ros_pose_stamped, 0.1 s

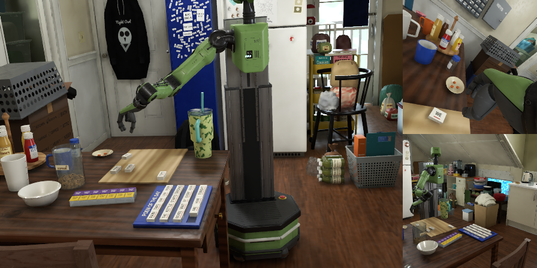R 391 -637 137, -8 -12 -99, -52 -84 15, 30, tips 15 25 124, 24 70 125, 6 70 125, -10 40 66. Base. Camera 2329 -330 653, -96 2 -28, 4 100 -7
pose: {position: {x: 0.3914, y: -0.6369, z: 0.1366}, orientation: {x: 0.960, y: -0.272, z: -0.022, w: 0.070}}
gripper: {position: 0.0298}
thumb: {thumb_x: 0.0145, thumb_y: 0.0248, thumb_z: 0.1242}
index: {index_x: 0.0239, index_y: 0.0697, index_z: 0.1250}
middle: {middle_x: 0.0064, middle_y: 0.0696, middle_z: 0.1250}
ring: {ring_x: -0.0098, ring_y: 0.0401, ring_z: 0.0661}
base: {forward: 0.0000, left: 0.0000, turn_left: 0.000}

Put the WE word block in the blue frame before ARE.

pose: {position: {x: 0.3914, y: -0.6372, z: 0.1123}, orientation: {x: 0.959, y: -0.272, z: -0.023, w: 0.071}}
gripper: {position: 0.0300}
thumb: {thumb_x: 0.0146, thumb_y: 0.0240, thumb_z: 0.1243}
middle: {middle_x: 0.0064, middle_y: 0.0694, middle_z: 0.1255}
ring: {ring_x: -0.0098, ring_y: 0.0401, ring_z: 0.0662}
